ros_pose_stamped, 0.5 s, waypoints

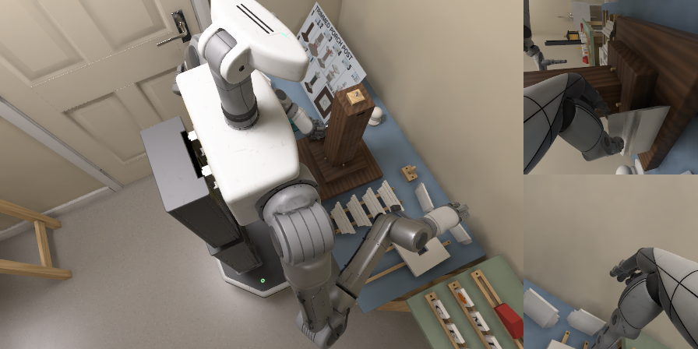R 542 -299 902, 37 0 -93, 93 1 37, 104, tips 9 -10 133, 25 112 135, 7 113 135, -11 113 131. L 399 211 754, 80 -9 -59, 8 100 -4, 16, tips 15 -28 134, 17 -73 135, 7 -48 77, -11 -44 71. Base. Camera -9 -349 1997, 8 36 -93, 92 -39 -8
right_pose: {position: {x: 0.5422, y: -0.2985, z: 0.9020}, orientation: {x: 0.692, y: 0.697, z: 0.136, w: 0.134}}
right_gripper: {position: 0.1037}
right_thumb: {thumb_x: 0.0088, thumb_y: -0.0100, thumb_z: 0.1331}
right_index: {index_x: 0.0249, index_y: 0.1123, index_z: 0.1349}
right_middle: {middle_x: 0.0065, middle_y: 0.1128, middle_z: 0.1353}
right_ring: {ring_x: -0.0114, ring_y: 0.1132, ring_z: 0.1313}
left_pose: {position: {x: 0.3993, y: 0.2110, z: 0.7540}, orientation: {x: 0.025, y: 0.891, z: -0.037, w: 0.452}}
left_gripper: {position: 0.0160}
left_thumb: {thumb_x: 0.0148, thumb_y: -0.0280, thumb_z: 0.1342}
left_index: {index_x: 0.0169, index_y: -0.0727, index_z: 0.1349}
left_middle: {middle_x: 0.0068, middle_y: -0.0476, middle_z: 0.0766}
left_ring: {ring_x: -0.0108, ring_y: -0.0438, ring_z: 0.0705}
base: {forward: 0.0000, left: 0.0000, turn_left: 0.000}

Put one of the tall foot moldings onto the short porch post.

right_pose: {position: {x: 0.5421, y: -0.2984, z: 0.9022}, orientation: {x: 0.692, y: 0.697, z: 0.136, w: 0.134}}
right_thumb: {thumb_x: 0.0088, thumb_y: -0.0099, thumb_z: 0.1331}
right_index: {index_x: 0.0249, index_y: 0.1122, index_z: 0.1349}
right_middle: {middle_x: 0.0065, middle_y: 0.1127, middle_z: 0.1354}
right_ring: {ring_x: -0.0114, ring_y: 0.1131, ring_z: 0.1314}
left_pose: {position: {x: 0.3934, y: 0.2116, z: 0.8028}, orientation: {x: 0.025, y: 0.891, z: -0.037, w: 0.452}}
left_gripper: {position: 0.0149}
left_thumb: {thumb_x: 0.0148, thumb_y: -0.0290, thumb_z: 0.1342}
left_index: {index_x: 0.0168, index_y: -0.0724, index_z: 0.1349}
left_middle: {middle_x: 0.0068, middle_y: -0.0475, middle_z: 0.0800}
left_ring: {ring_x: -0.0108, ring_y: -0.0439, ring_z: 0.0707}
base: {forward: 0.0002, left: -0.0001, turn_left: 0.000}
